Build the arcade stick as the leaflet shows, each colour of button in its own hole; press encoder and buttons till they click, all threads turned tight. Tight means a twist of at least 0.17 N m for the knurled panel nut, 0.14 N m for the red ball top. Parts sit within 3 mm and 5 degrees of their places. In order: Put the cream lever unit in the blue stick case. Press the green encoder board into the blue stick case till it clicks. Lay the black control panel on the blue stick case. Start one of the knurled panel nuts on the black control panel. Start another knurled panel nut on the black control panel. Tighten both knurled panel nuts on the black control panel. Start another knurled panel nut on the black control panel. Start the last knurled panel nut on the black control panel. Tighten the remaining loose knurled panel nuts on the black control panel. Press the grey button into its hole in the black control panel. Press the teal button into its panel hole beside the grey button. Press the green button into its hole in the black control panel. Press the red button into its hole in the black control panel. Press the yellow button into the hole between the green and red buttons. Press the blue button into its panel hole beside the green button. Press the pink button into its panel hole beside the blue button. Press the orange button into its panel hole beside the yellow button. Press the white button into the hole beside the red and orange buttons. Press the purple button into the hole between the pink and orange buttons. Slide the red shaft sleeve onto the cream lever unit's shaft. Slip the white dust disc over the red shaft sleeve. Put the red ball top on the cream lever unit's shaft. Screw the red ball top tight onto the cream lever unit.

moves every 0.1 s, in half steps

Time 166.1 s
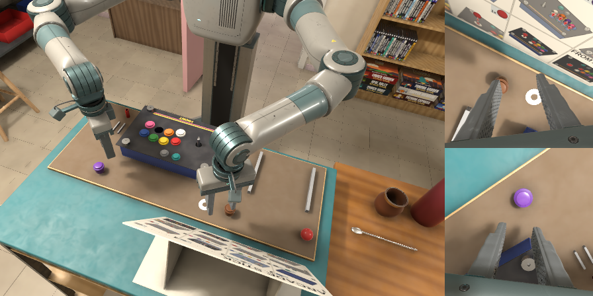C552 R426685387501600501448500586038e380620460 L512683343500600499405500469052e578607397

R443538470
R472528487
hold
hold
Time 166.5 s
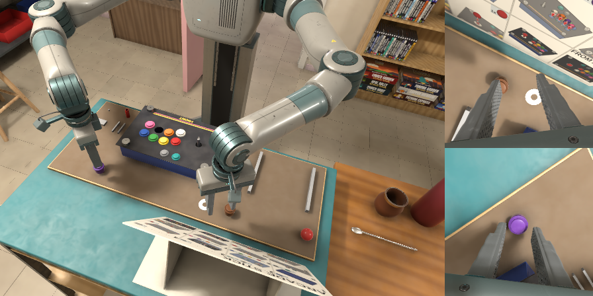C552 R416691383500600501450500586038e380622460 L512683343500600499405500469052e578607397

hold
hold
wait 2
R502498500
hold
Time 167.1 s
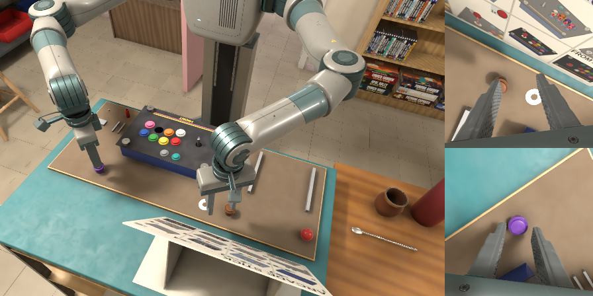C552 R416691382500600500450500586038e380622460 L512683343500600499405500469052e578607397

hold
R501498502
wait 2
R500510502
R500520502
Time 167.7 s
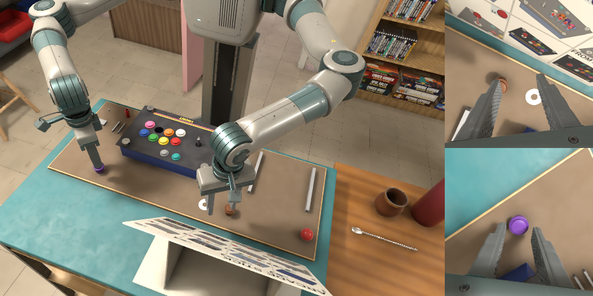C552 R416691382500600500450500586038e380623460 L512683343500600499405500469052e578607397

R500530502
R501530502
R501526504
R501518504
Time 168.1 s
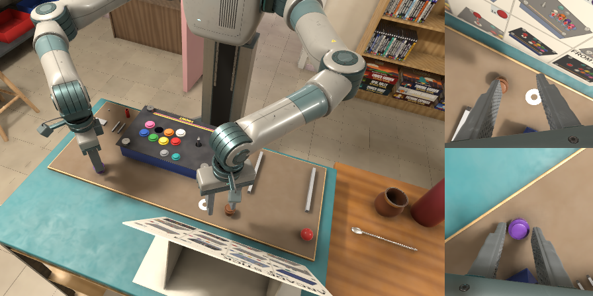C552 R416696382500600500450500586038e381625460 L512683343500600499405500469052e578607397

R500510502
R500504502500500500462
R500500502
hold
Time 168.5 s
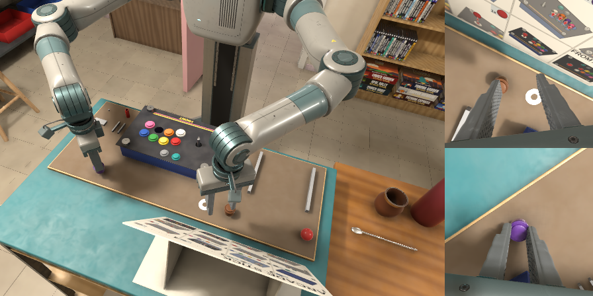C552 R416698382500600500450500586023e381626460 L512683343500600499405500469052e578607397

hold
R501496502
R501488502
R501476502
R503454505
R510432511500502500500
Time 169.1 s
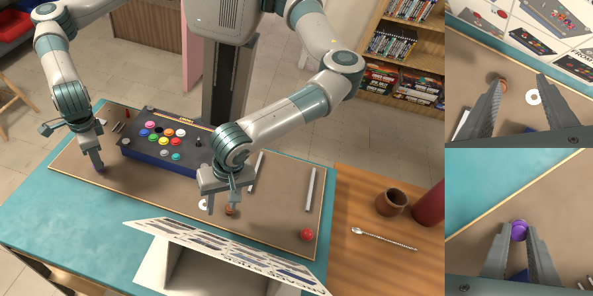C552 R417696382500600500450500586023e381624460 L512683343500600499405500469052e578607397

R523416524500504500500
R540410538500506500500
R563418556500510500500
R582432571500512498500
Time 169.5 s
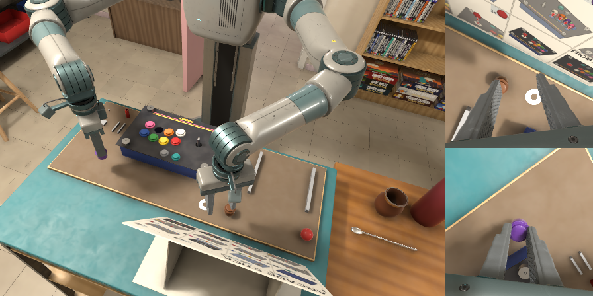C552 R422682387500600499452500588023e379618461 L512683343500600499405500469052e578607397

R593450584502514499500
R602466590502514499500
R607478595502514499500
R609486596502516500500
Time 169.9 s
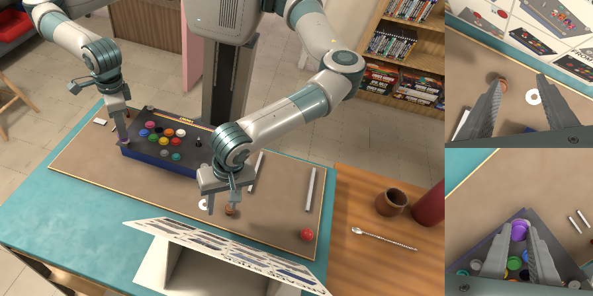C552 R437675400500600499459500591023e378616461 L512683343500600499405500469052e578607397

R607496595502516499500
R603504592502514499500
R586514578502512499500
R566522559
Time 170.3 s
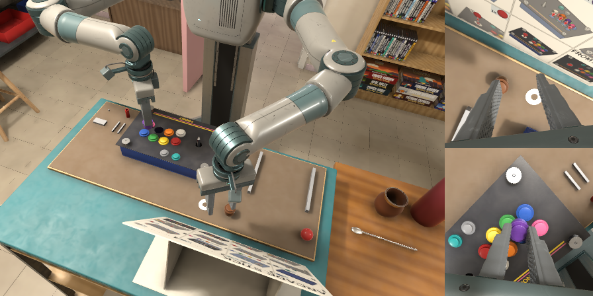C552 R453675414500600500466500594023e382617458 L512683343500600499405500469052e577607397

R540528538500506498500
R520532521
R508524510
hold
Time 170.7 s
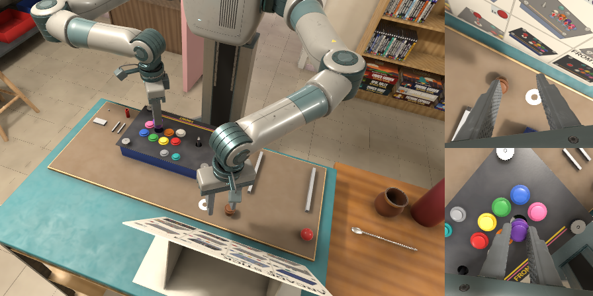C552 R458680418500600500469500595023e384621457 L512683343500600499405500469052e577607397

hold
hold
R500498502
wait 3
R500506502
R500514502
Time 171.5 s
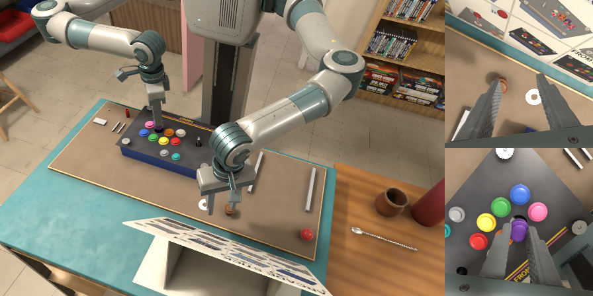C552 R459681418500600500469500595023e384621457 L512683343500600499405500469052e577607397

R500522502
R500522502
R500526502
R500528502
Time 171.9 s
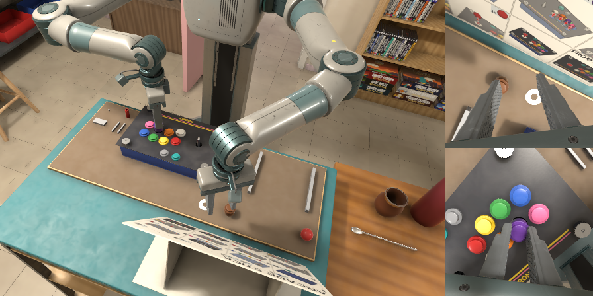C552 R459685418500600500469500595023e384624458 L512683343500600499405500469052e577607397

R500530502
R500530502
R500526502
R500522502
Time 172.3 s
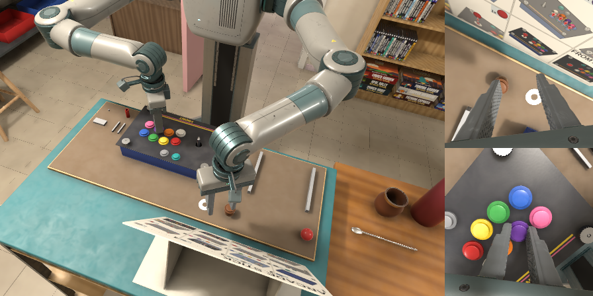C552 R459689418500600500469500595023e384627458 L512683343500600499405500469052e577607397

hold
hold
R500508502
R500502502
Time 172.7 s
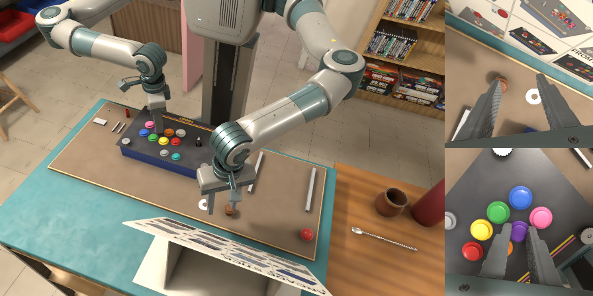C552 R459690418500600500469500595023e384627458 L512683343500600499405500469052e577607397

R500496502
R500492502
R500490502
hold
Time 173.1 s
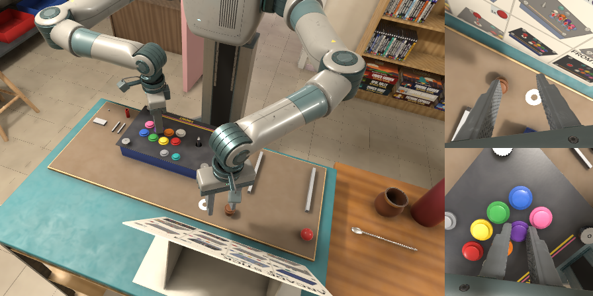C552 R459689418500600500469500595023e384627458 L512683342500600500405500469052e577607397

hold
R500494502500500502510
R500496502500500502507
R501494504
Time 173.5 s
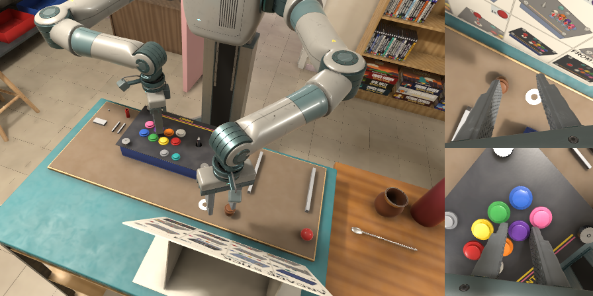C552 R459689418500600500469500595031e384626458 L512683343500600499405500469052e578607397

R499488504500500500500
R497474503
R492466508
R474470523
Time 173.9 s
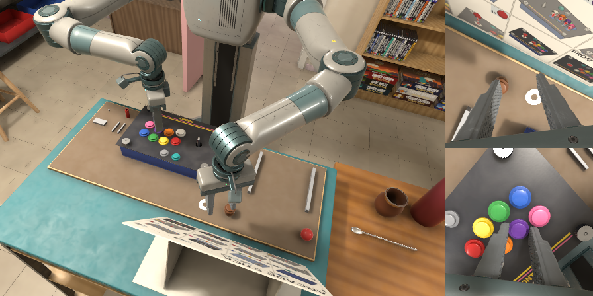C552 R458686418500600500469500595030e384624458 L512683343500600499405500469052e577607397

R451478542
R424490562
R404498576
R393506586e404498601
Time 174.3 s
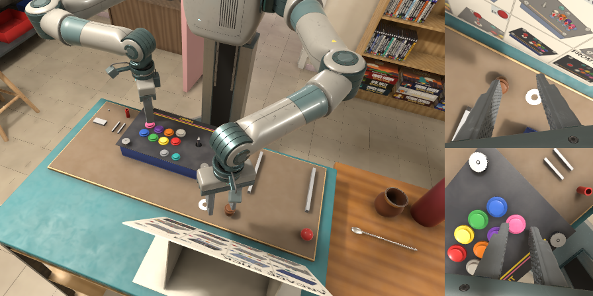C552 R448684426500600499469501595030e374623466 L512683343500600499405500469052e577607397

R390510589
R393518588
R403524580
R426530561
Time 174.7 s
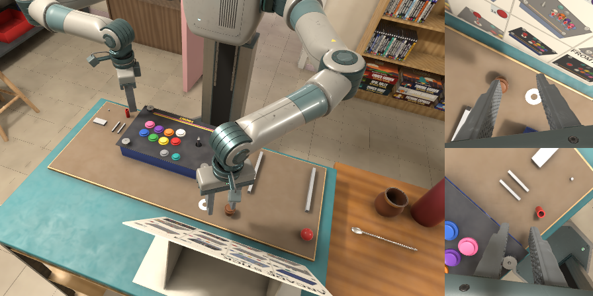C552 R431686439500600499469501595030e359623484 L512683343500600499405500469052e577607397

R451530542
R474522523
hold
hold
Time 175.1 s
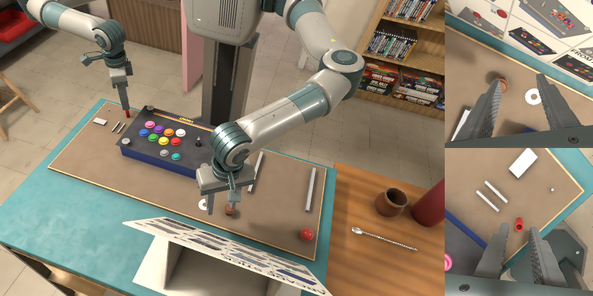C552 R425690444500600500469500595030e355625492 L511683343500600499405500469052e577607397

hold
hold
R501514502
R503530503
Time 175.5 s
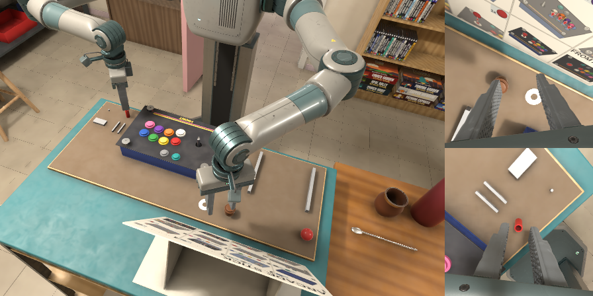C552 R425691444500600500469500595030e355625492 L512683343500600499405500469052e577607397

R503544503
R501544502
R501538502
R501526502
